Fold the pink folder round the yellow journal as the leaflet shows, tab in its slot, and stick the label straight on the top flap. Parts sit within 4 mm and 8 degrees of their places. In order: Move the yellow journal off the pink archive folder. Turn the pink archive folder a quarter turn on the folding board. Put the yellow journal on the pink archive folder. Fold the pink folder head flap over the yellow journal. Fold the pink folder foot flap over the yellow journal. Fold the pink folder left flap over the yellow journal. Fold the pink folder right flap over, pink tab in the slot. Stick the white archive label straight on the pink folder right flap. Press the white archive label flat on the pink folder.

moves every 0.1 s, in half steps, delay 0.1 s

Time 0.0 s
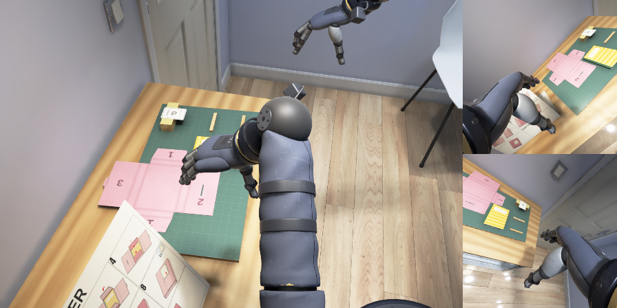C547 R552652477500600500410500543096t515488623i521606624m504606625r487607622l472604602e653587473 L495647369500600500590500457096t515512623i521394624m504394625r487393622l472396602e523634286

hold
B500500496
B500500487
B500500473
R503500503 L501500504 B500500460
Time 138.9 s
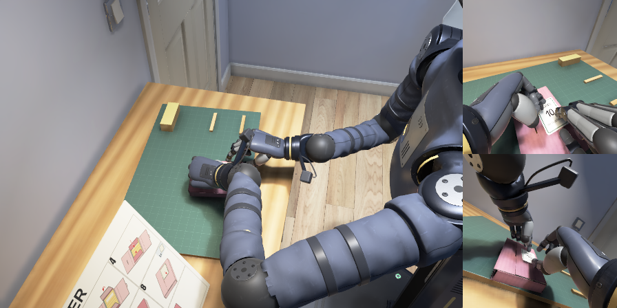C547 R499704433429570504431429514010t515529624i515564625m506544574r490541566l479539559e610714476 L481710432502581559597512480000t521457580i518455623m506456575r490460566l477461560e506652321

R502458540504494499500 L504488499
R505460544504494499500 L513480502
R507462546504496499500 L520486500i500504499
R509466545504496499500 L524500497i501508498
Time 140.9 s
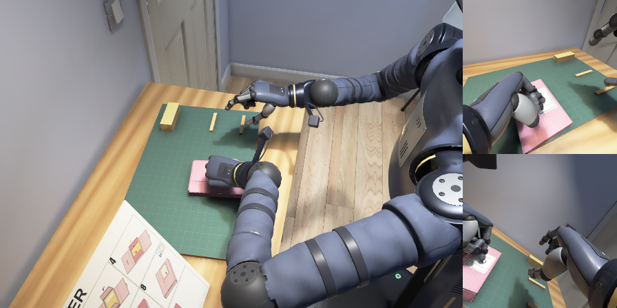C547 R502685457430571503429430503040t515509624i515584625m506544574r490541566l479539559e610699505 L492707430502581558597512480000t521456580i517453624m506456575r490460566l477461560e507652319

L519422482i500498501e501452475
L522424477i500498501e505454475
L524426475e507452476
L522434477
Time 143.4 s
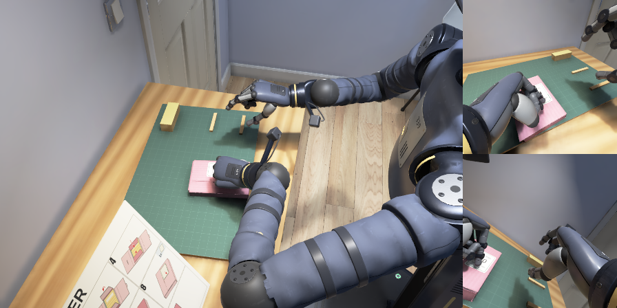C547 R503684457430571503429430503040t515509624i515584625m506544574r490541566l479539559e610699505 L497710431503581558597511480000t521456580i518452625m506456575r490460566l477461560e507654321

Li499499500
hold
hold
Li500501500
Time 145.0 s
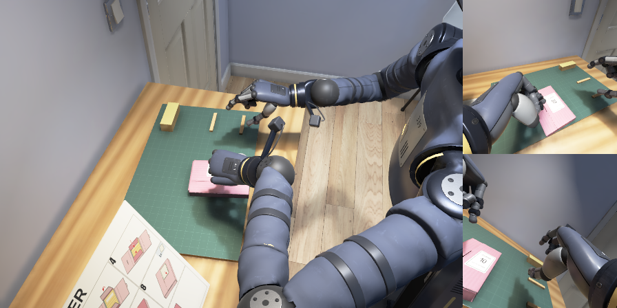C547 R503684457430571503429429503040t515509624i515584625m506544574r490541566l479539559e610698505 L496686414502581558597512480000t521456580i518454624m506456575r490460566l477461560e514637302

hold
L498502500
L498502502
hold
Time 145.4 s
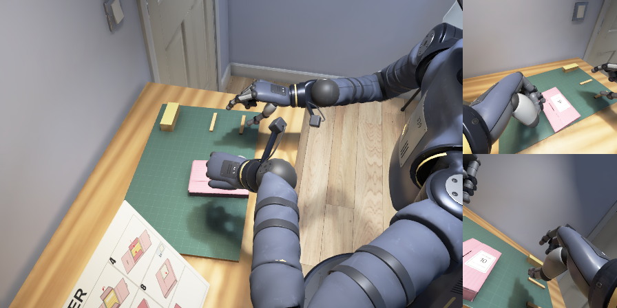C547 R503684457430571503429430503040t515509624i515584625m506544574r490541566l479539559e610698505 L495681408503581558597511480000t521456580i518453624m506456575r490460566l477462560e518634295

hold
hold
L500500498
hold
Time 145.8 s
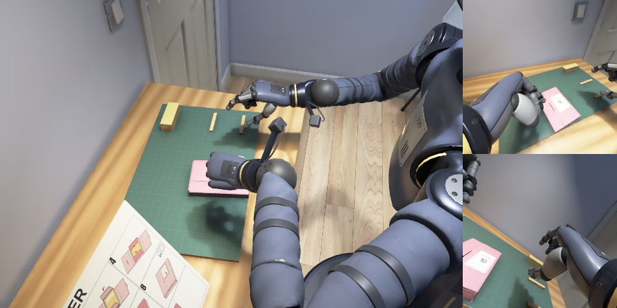C547 R503684457430571503429429503040t515509624i515584625m506544574r490541566l479539559e610698505 L495681408503581558597511480000t521456580i518453624m506456575r490460566l477461560e518634295

hold
hold
hold
hold
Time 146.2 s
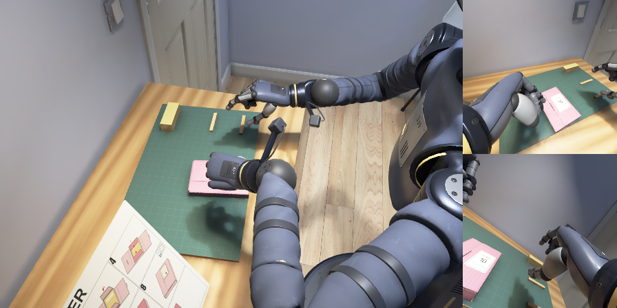C547 R503684457430571503429430503040t515509624i515584625m506544574r490541566l479539559e610698505 L495681408503581558597511480000t521456580i518453624m506456575r490460566l477461560e518634295

hold
hold
hold
hold
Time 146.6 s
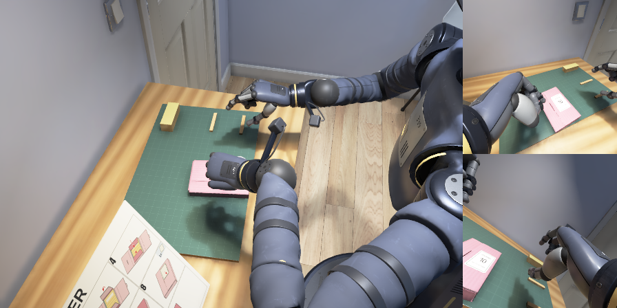C547 R503684457430571503429430503040t515509624i515584625m506544574r490541566l479539559e610698505 L495681408503581558597511480000t521456580i518453624m506456575r490460566l477461560e518634295

done
